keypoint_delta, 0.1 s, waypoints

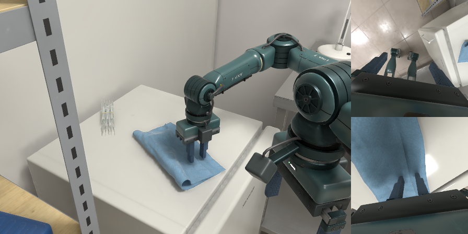R 62 592 715, 1 100 1, 88 -1 48, 29. L 171 381 318, 0 100 0, -25 0 97, 110. Camera 614, 0 54 84, 100 0 0

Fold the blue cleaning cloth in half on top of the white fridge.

R499506500501500501501500501 L500500500
